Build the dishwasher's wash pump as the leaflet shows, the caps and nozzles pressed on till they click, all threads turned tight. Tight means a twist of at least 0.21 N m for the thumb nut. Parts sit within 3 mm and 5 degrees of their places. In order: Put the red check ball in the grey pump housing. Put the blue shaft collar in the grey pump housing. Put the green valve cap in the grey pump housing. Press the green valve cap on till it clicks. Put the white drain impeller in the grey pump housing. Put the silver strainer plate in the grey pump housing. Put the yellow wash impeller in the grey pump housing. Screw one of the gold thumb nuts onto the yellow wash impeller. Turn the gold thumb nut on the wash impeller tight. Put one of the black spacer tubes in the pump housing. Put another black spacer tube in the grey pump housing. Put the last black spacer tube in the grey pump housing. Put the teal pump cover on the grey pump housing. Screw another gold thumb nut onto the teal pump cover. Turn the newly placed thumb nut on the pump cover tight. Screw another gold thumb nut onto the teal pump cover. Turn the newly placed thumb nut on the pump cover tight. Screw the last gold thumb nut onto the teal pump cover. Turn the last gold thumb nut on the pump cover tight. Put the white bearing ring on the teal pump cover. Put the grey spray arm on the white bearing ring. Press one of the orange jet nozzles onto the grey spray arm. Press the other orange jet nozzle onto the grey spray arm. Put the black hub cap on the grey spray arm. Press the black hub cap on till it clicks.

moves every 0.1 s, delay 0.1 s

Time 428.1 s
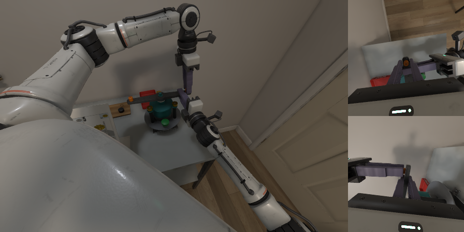C548 R506586366466500594499600500013e566594238 L515583364509600502525500403028e440528336 E535548

R500500500
hold
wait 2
L499499500500500501500
L499497500500500503500
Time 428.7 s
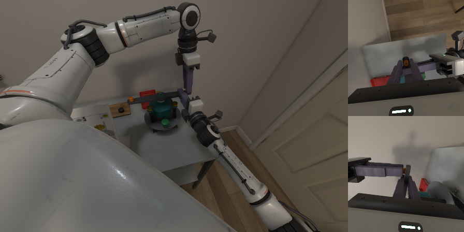C548 R506586366466500594500600500013e567593238 L515582364509600502525500403028e440528336 E535548

L499494500499500504500
L499492500498500505500
L499493500499500505500
L500495500500500504500
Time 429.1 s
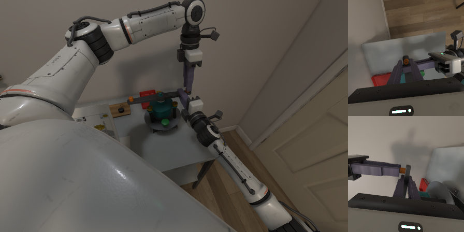C548 R506586366466500594500600500013e567593238 L515580364503600500525500403028e444526336 E535548

hold
hold
hold
L500500500499500500472
hold
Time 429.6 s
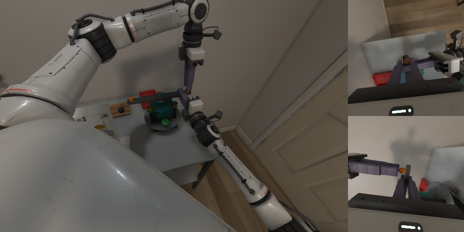C548 R506586366466500594500600500013e567593238 L515579364500600501525501403028e446525336 E535548

L500500499500500500500
hold
L500500500
hold
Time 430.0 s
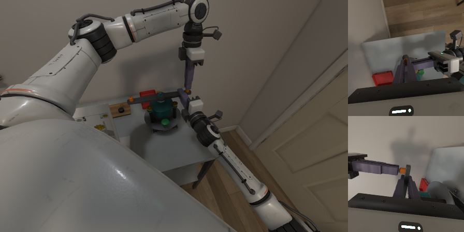C548 R506586366466500594500600500013e567593238 L515579363500600500525500403000e446525336 E535548

L500501500
L500502500
R500499500 L500504500
R500496500501500499500 L500505500
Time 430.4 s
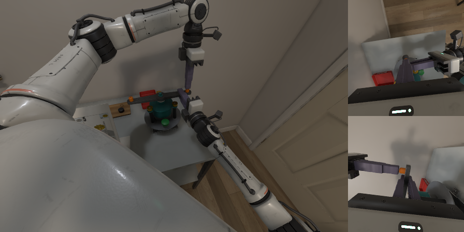C548 R506586366466500594500600500013e567593238 L515579364500600500525500403000e446525336 E535548

R500494500501500498500 L500506500
R500491500 L499509500
R499489500502500497500 L499511500
R499486500 L499513500
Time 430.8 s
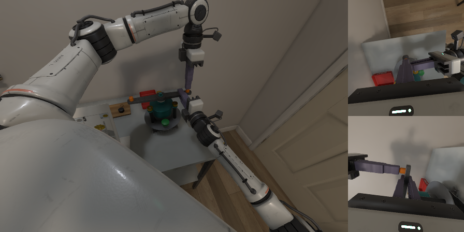C548 R506586366467501594500600499013e568593238 L515580364500600500525500403000e446526336 E535548

R499485500503499497500 L499515500
hold
hold
hold
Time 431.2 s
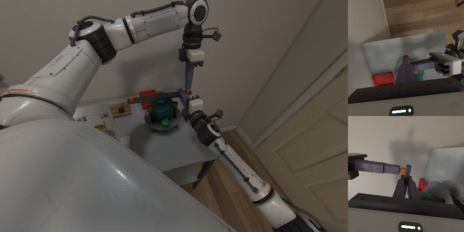C548 R506586366467503594501600497013e569592239 L515580364501600500525500403000e446526336 E535548

R499488500504499499500 L499511500
R499491500504499500500 L499507500
R499495500 L499504500
R500498499502500501500 L499501500
R500500499 L500499500
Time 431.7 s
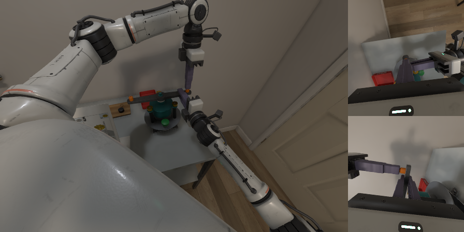C548 R506586366466501594501600499013e567593238 L515580364500600500526500403000e447526336 E535548

L500498500
hold
hold
hold
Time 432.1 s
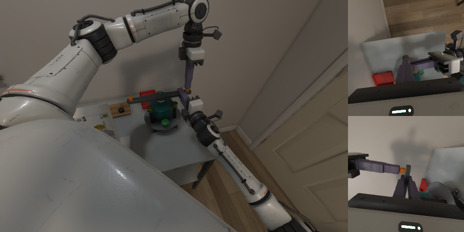C548 R506585366466499594500600501013e566593238 L515579364500600500525500403000e447526336 E535548

hold
hold
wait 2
R501501500
hold
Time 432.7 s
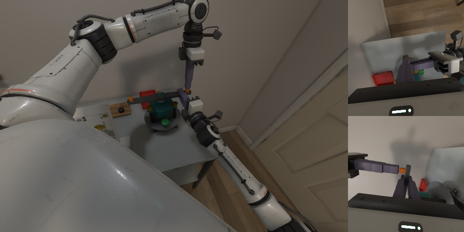C548 R506586366467500594500600500013e566594238 L515579364500600500525500403000e447526336 E535548

hold
R500501500
L500500500500500500528
hold
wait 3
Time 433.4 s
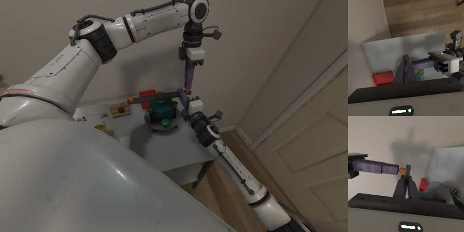C548 R506586366467500594500600500013e566594238 L515579364500600500525500403019e447526336 E535548

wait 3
R500500500500500500519
L500499500
hold
R500500500
hold
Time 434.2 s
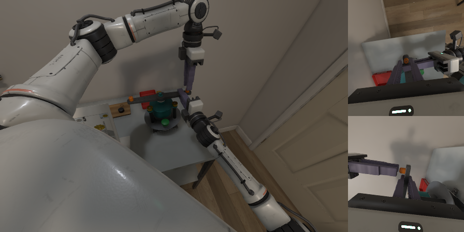C548 R506586366467500594500600500016e566594237 L515579364500600500525500403028e447526336 E535548

hold
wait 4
R500499500
hold
hold
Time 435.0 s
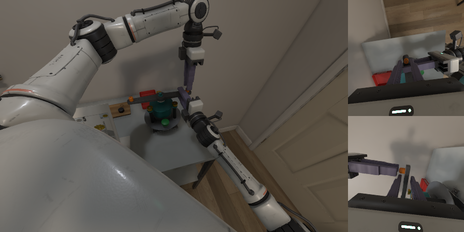C548 R506586366467500594500600500032e566594238 L515579364500600500525500403028e447525336 E535548

hold
R502500494 L497498500
R504500487 L492495501500498500500
R509500477 L482492502500496500500
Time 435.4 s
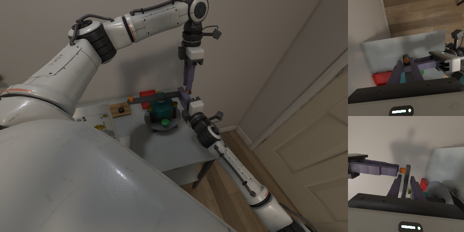C548 R507586364467500594500600500032e567594237 L514578364500600500526500403028e446525336 E535548

R515500468e526506476 L471491503500494500516
R526500461 L459492504500491500500
R534500459 L450494505500488500500e457500493
R536500464 L443497506500487500500e452501489
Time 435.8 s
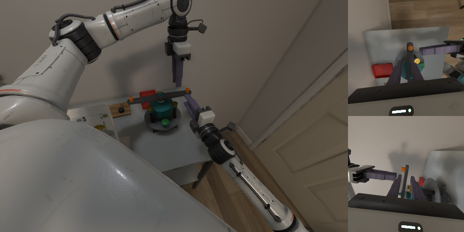C548 R515586349467500594500600500032e577597226 L500575365500600501536500407028e436525335 E535548

R533499473 L441501506499487500500e453503486
R524499483 L440506506499487500500
R515499491 L441510506500487501500
R507500496 L442514506500487501500
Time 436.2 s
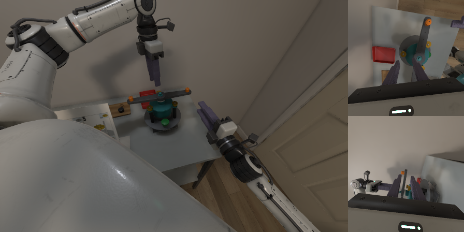C548 R527586339467500594500600500032e590595213 L474576368501600501554500416044e415526329 E535548

L443518506499487501500
L445523507499487500500
L447526506500488500500
L449531506501488501500
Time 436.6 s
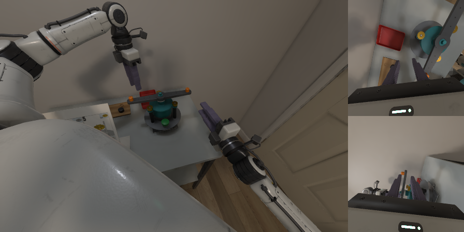C548 R529586338467500594500600500032e591595212 L449584371501600500570499428044e399532320 E535548

L451535505500489501500
L455539505500490500500
L459542505500491500500
L465540504500492500500
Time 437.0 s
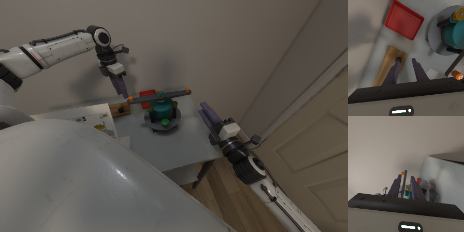C548 R529586338467500594500600500032e591595212 L429600373500600500580500440044e389535310 E535548

L473536503501494500500
L481528502501496501500
L488519501500497501500
L494510501
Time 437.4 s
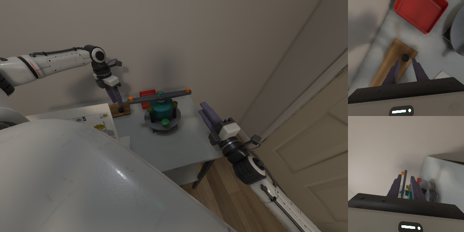C548 R529586338467500594500600500032e591595212 L418614374500600500585500447044e386537307 E535548

L498505501
hold
hold
hold
L501502500
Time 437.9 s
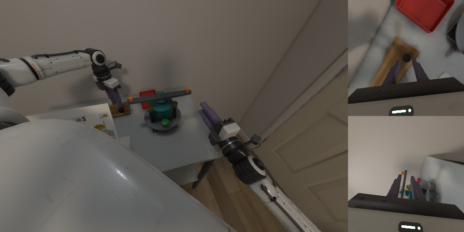C548 R529586338467500594500600500032e591595212 L417617374500600500585500448044e386537307 E535548

L502505501
L502510500
L501515500
L500519500
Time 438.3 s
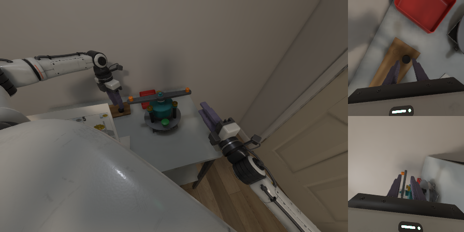C548 R529586338467500594500600500032e591595212 L417620374500600500585500448044e386537307 E535548

L500521500
L500517500
L500511500
hold
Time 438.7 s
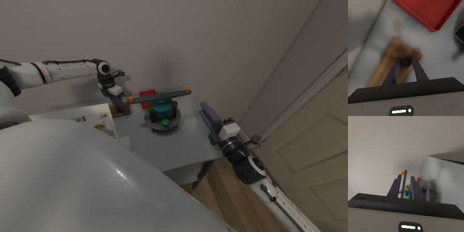C548 R529586338467500594500600500032e591595212 L417628374500600500585500448044e388538309 E535548

L500501500
L500500500500500500474
L500501500
hold
hold
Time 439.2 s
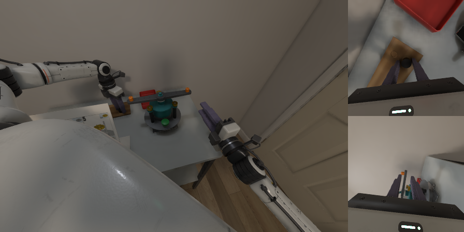C548 R529586338467500594500600500032e591595212 L417628374500600500585500448044e388538309 E535548

hold
hold
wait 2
L500495500
L500488500
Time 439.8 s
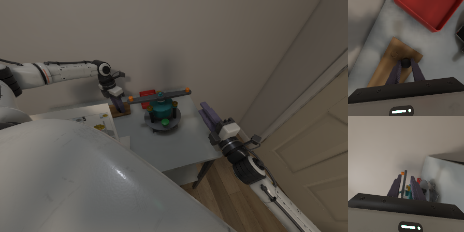C548 R529586338467500594500600500032e591595212 L417628374500600500585500448033e388538309 E535548

L502477499
L505466499
L513456496
L521450493
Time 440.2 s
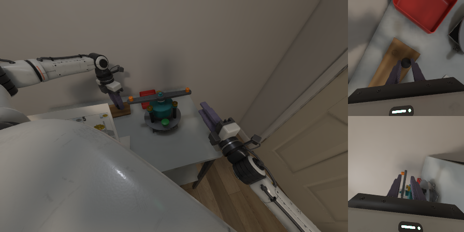C548 R529586338467500594500600500032e591595212 L419619374500600500585500448033e387537307 E535548

L530449491500499500500
L538451489
L545456487
Re500499500 L550461486e518491519
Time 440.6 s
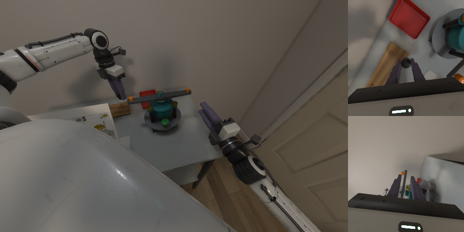C548 R529586338467500594500600500032e591595212 L431597370500600501586501449033e387536309 E535548

L553466485
L555470484
L557478483
L558483483
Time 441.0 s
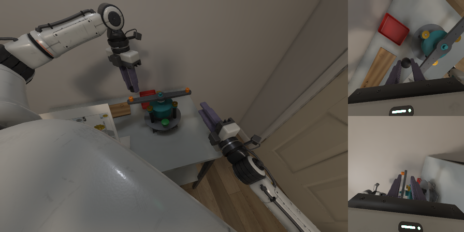C548 R529586338467500594500600500032e591595212 L454582364499600501586501449033e397532318 E535548

L554490484
L547497486499499499500e529490516
L534502490e522493511
L523503494500500499500
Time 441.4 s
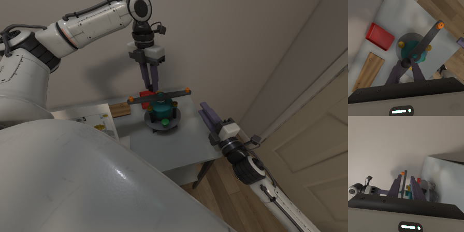C548 R529586338467500594500600500032e591595212 L477577357499600500586501449033e411528327 E535548

L512503497
R500500500 L505502499
hold
L500500500
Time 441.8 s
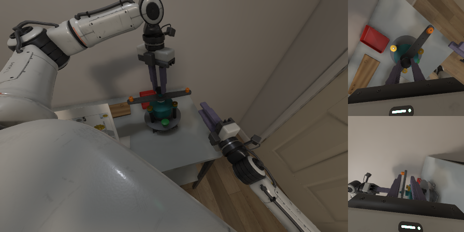C548 R529586338467500594500600500032e591595212 L483578355500600500586500449033e415527329 E535548

hold
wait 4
L500503500
L500506500
L500507500
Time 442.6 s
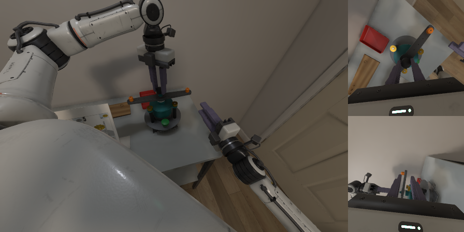C548 R529586338467500594500600500032e591595212 L483579355500600500586500449033e415528329 E535548

L500505500
L500503500
hold
hold
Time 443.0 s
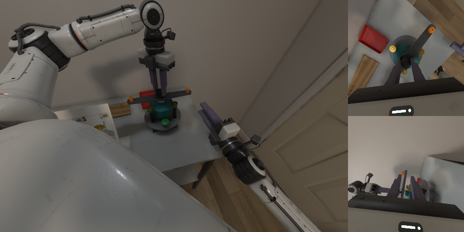C548 R529586338467500594500600500032e591595212 L483581355500600500586500449033e415528329 E535548

hold
L500503500
L500506500
L500508500
L500507500
